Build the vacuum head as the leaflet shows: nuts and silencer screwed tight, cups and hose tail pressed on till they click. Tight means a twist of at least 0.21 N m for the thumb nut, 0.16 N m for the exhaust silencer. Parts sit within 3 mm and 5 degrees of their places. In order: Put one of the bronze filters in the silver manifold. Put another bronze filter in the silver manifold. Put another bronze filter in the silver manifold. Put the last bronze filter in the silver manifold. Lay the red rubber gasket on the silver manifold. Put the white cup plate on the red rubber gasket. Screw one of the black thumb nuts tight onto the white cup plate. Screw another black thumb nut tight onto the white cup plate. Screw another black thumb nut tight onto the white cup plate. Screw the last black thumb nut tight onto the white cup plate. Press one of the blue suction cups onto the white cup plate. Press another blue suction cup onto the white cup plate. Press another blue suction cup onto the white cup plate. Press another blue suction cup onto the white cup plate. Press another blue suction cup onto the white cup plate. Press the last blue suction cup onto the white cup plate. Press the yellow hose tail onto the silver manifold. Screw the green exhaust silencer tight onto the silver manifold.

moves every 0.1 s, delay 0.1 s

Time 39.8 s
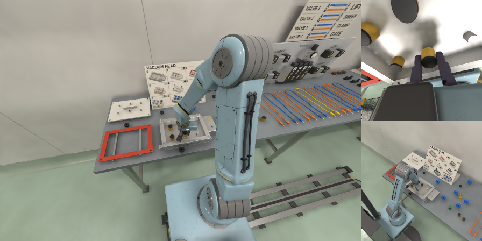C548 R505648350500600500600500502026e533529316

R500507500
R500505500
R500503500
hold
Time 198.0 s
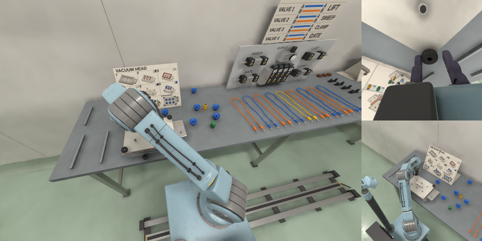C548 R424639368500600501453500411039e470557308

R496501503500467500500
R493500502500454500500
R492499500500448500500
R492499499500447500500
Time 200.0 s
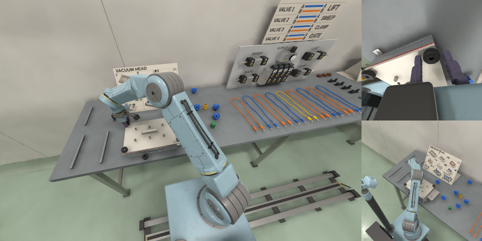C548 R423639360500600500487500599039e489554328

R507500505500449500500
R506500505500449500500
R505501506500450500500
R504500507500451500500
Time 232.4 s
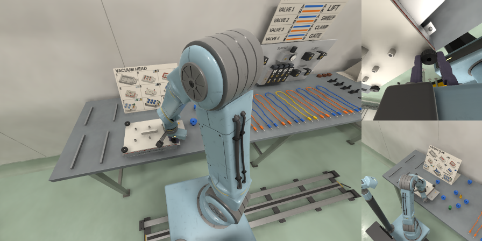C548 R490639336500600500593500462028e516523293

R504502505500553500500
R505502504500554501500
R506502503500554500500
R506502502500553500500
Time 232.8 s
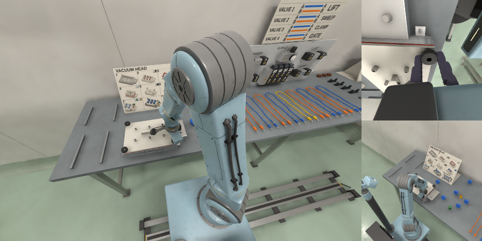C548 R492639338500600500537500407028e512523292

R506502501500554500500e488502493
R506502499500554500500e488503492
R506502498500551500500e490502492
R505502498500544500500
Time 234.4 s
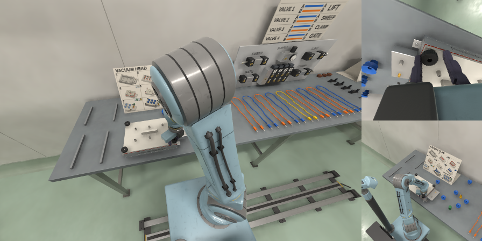C548 R496639337500600500431500428039e506524287

R497499504500468500500
R494500503500455500500
R493500502500449500500
R492500501500447500500
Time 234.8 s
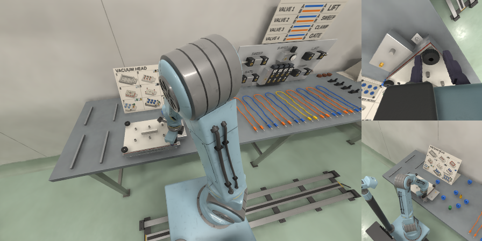C548 R494639339500600500486500401039e509524290

R492500499500447500500
R492500497500447500500
R493500496500447500500
R494500495500448500500
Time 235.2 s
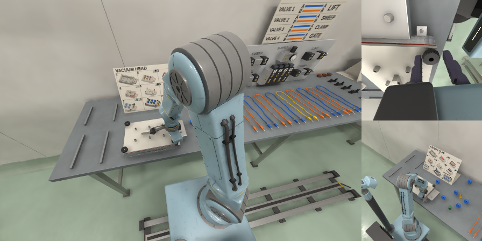C548 R491639338500600500562500421039e512523293

R495500493500447500500
R497500492500447500500
R499500492500447500500
R500500492500447500500
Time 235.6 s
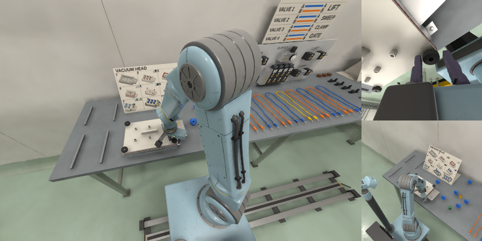C548 R489639335500600500598500480039e515523293

R501500492500448500500
R503500492500448500500
R505500494500448500500
R506500495500448500500
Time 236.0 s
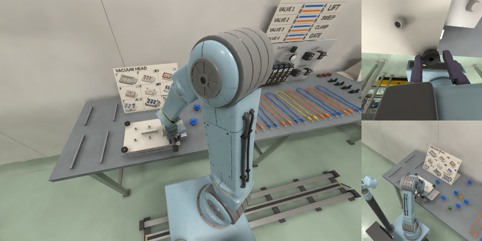C548 R491639331500600500576500565039e521522294

R506500496500448500500
R507500497500447500500
R508500498500449500500
R508500500500450500500
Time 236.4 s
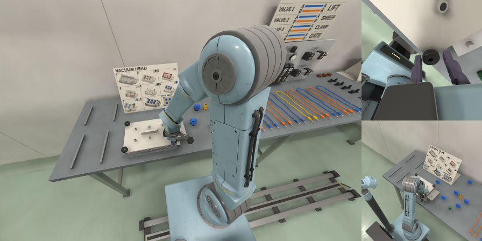C548 R493639330500600500516500599039e524521295

R508500502500450500500
R507500503500450500500
R506500504500451501500
R506500505500451501500
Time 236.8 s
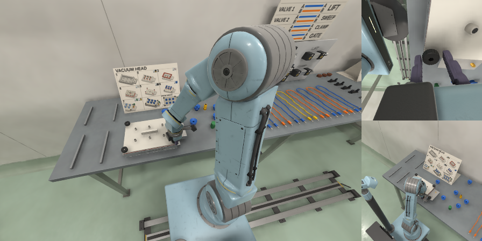C548 R497639331500600500435500576039e529521297

R504500506500457500500
R501500505500466500500
R500500504500477500500
R499500503500487500482
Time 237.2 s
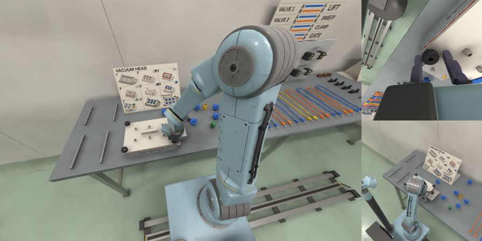C548 R498639333500600500406500533039e532522300

R498500501500495500500
hold
hold
R500500500500500500500
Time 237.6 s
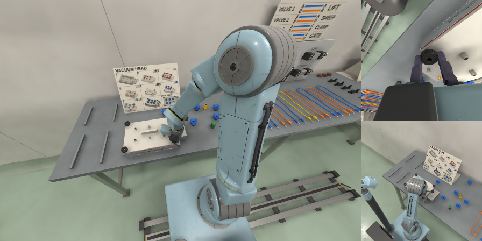C548 R497639334500600500404500529028e532522300

hold
hold
R500500499500508500490
R499500498500520500500
R498500496500534500500
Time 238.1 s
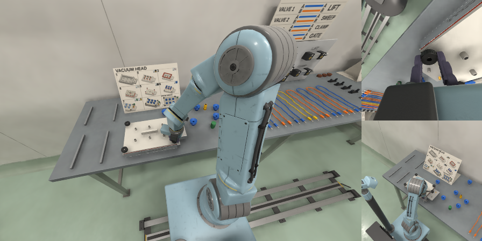C548 R497639333500600500407500537028e531522300

R497500496500545500500
R495500496500551500500
R495500497500552500500
R494500498500552500500
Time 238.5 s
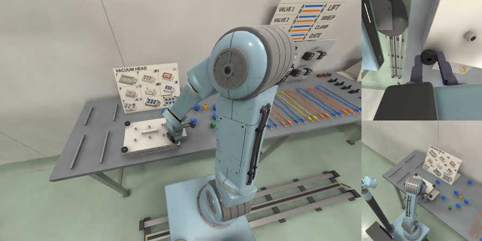C548 R496639332500600500453500588028e527521297

R494500499500552500500
R493500500500553500500
R494500502500552500500
R494500503500552500500
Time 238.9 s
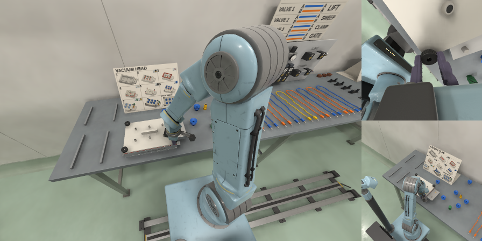C548 R493639331500600500530500595028e523521295

R495500504500552500500
R495500505500553500500
R496500506500553500500
R498500506500552500500e488501497
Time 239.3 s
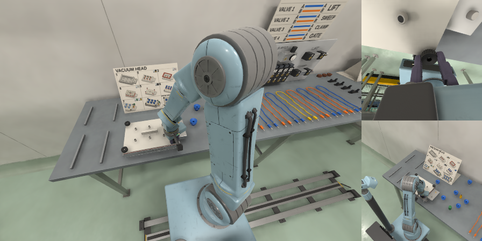C548 R491639333500600500590500544028e519522294

R499500507500552500500e488502497
R500500507500553500500
R502500507500553500500
R503500506500553500500
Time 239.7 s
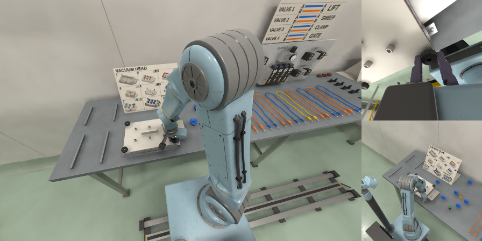C548 R490639335500600500594500467028e515523293

R504500505500552500500
R505500504500552500500
R506500503500553500500
R506500502500552500500
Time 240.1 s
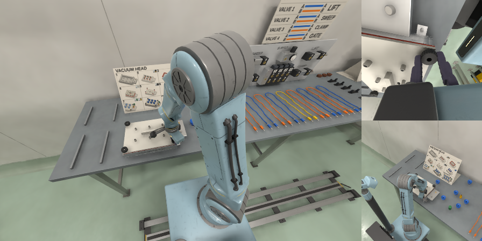C548 R492639337501600500541500409028e511524291

R506500501500551500500
R507500500500552500500
R506500498500551500500
R505500498500544500500
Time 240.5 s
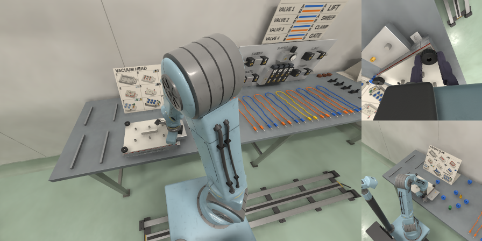C548 R495639338500600500464500407028e508524289

R504500498500535500500
R502500498500521500500
hold
R500500500500501500500
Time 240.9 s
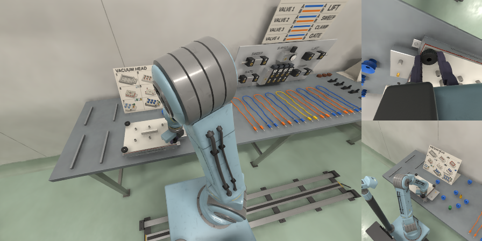C548 R496639337500600500427500431028e506524287

hold
R500500500500500500515
R500500500500500500511
hold
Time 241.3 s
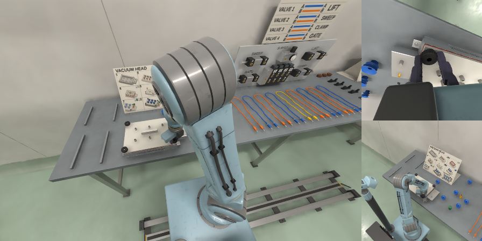C548 R496639337500600500427500431032e506524287

hold
hold
R500500501500494500500
R500500503500486500500
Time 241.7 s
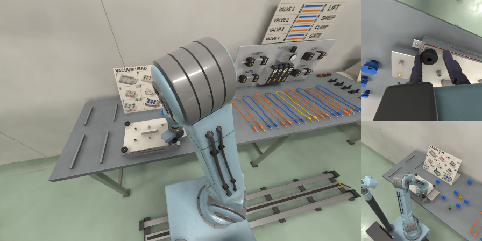C548 R496639337500600500430500429039e506524287

R498500505500472500500
R496500504500458500500
R493500502500450500500
R492500501500447500500
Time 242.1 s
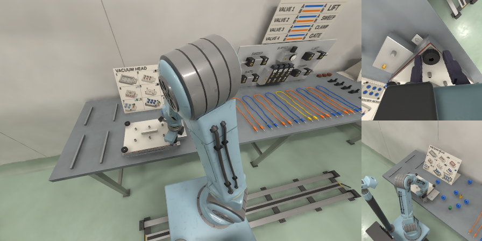C548 R494639339501600500480500402039e509524290

R492500500500447501500
R492500498500447501500
R493500496500447500500
R494500495500447499500
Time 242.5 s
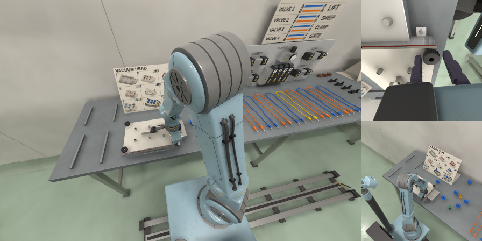C548 R491639338500600500557500418039e512524293

R495500494500447500500
R496500492500448500500
R498500492500448500500
R499499492500448500500
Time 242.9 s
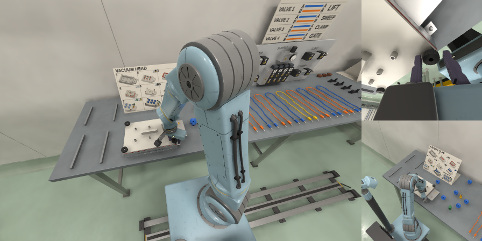C548 R489639335500600500599500484039e516523294

R501500492500447500500
R503500492500447500500
R504500493500448500500
R505500494500448500500
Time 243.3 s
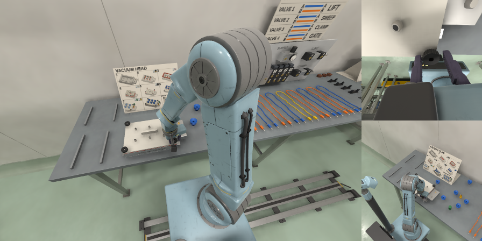C548 R490639331500600500579500561039e520522295

R507500496500448500500
R508500497500447500500
R508500498500448501500
R507500499500450501500
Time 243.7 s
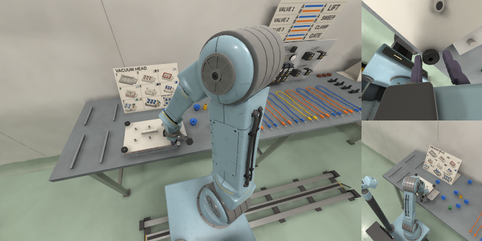C548 R493639330500600500513500599039e525521296

R508500501500449500500
R507500503501450500500
R507500504500451500500
R506500505500450500500
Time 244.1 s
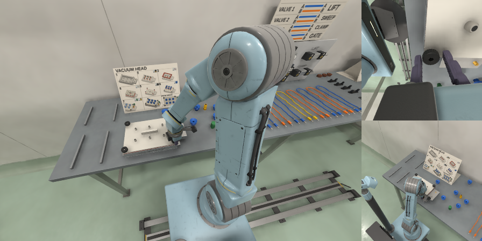C548 R497639331500600500440500580039e529521297

R504500506500454500500
R502500505500464500500e503501504
R500500504500474500500
R499500503500485500500
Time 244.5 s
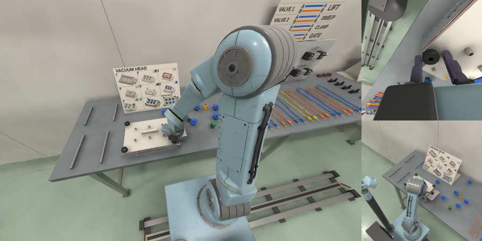C548 R498639333500600500406500535039e531522300

R499500502500493500482
hold
hold
hold
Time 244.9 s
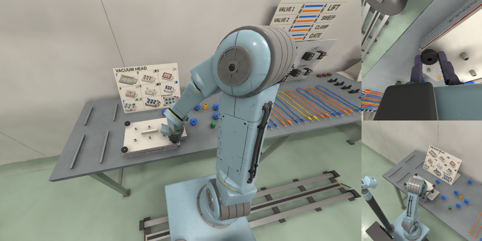C548 R497639334500600500404500529029e531522300

hold
R500500500
R500500499500505500500
R499500498500516500490
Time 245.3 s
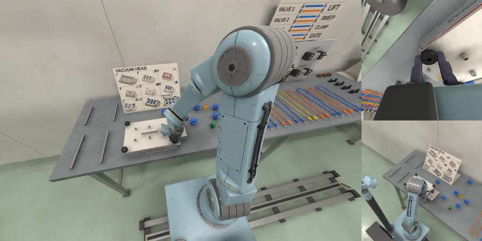C548 R497639333500600500405500531028e531522300

R498500497500529500500
R497500496500542500500
R496500496500550501500
R495500496500552501500
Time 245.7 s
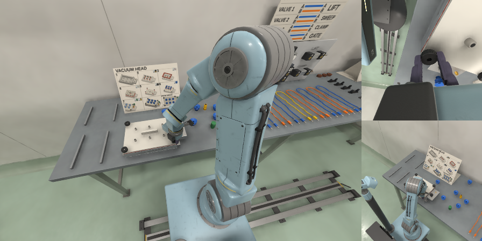C548 R496639332500600500438500579028e528522298

R494500497500553500500
R494500499500552500500
R493500500500553500500
R494500501500553500500
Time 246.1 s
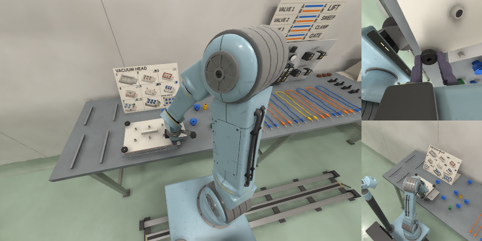C548 R494639331500600500504500600028e525521296

R494500503500552500500
R494500504500553500500
R495500505500553500500
R496500506500553500500
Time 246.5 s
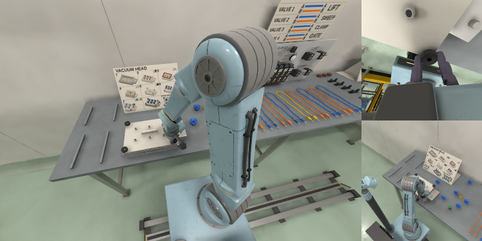C548 R491639332500600500581500558028e520522295

R497500506500552500500
R499500507500553500500
R500500507500553500500
R501500506500552500500
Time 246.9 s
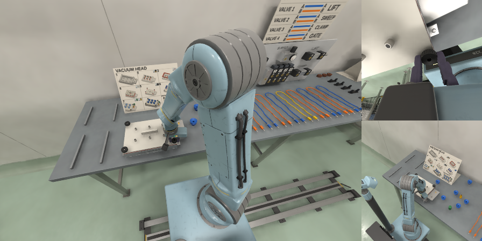C548 R490639334500600500600500492028e517522294

R502500506500553500500
R504500505500551500500
R505500505500553500500
R506500504500553500500
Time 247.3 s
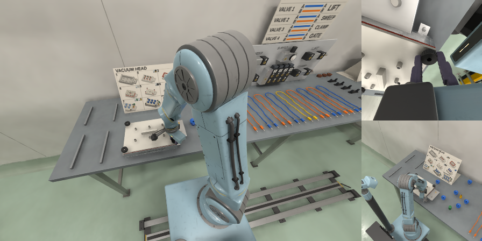C548 R491639337500600500563500423028e514523293

R506500502500551500500
R506500501500552500500
R506500500500552500500e489502492
R506500499500553500500e488502491
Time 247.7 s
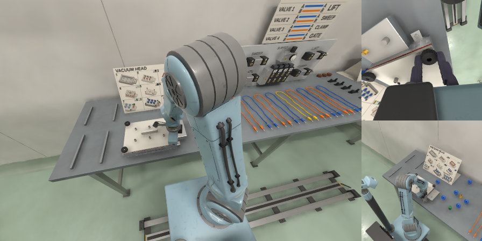C548 R494639338500600500479500402028e509524290

R506500498500548500500
R504500498500538500500
R502500498500524500500
R501500499500511500500
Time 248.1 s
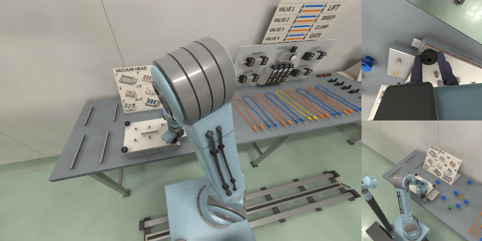C548 R496639337500600500429500429028e505525287

hold
hold
R500500500500499500514
R500500500500499500511
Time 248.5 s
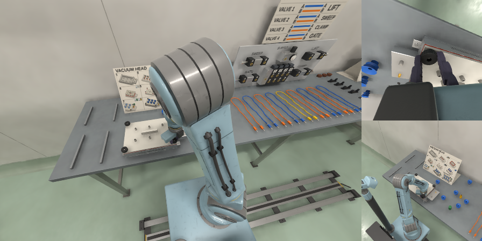C548 R496639337500600500427500431028e505525287

hold
hold
hold
R500500502500493500500
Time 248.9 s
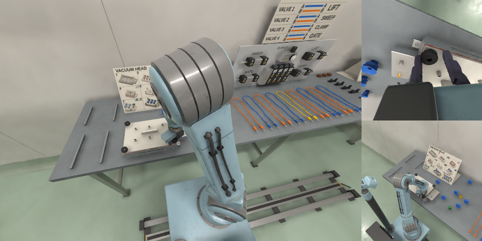C548 R496639337500600500428500431039e505525287

R500500504500484500500
R498500504500469500500
R495500503500456500500
R493500502500450500500
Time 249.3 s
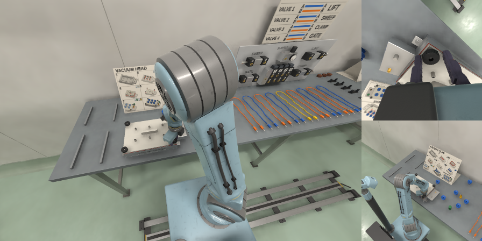C548 R496639338500600500456500410039e507524289

R492500501500447500500
R492500499500447500500
R492500498500447500500
R493500496500448500500
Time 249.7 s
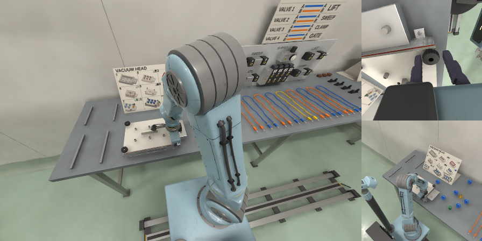C548 R492640338500600500533500406039e510524292

R494500495500447500500
R495500493500447500500
R496500492500447500500
R498500492500448500500
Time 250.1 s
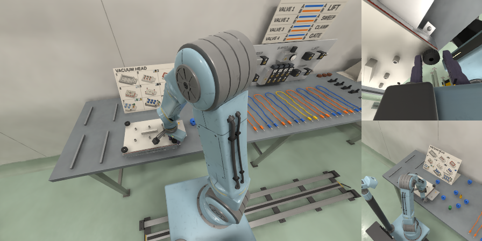C548 R489640335500600500595500468039e515523294

R500500492500447500500
R502500493500448500500
R503500492500448500500
R504500493500448500500
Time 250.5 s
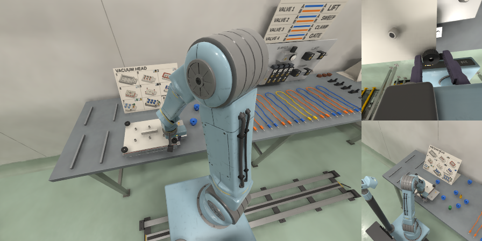C548 R490640332500600500588500547039e519522295

R505499495500448500500
R507500496500448500500
R508500496501448500500
R508500498501449500500
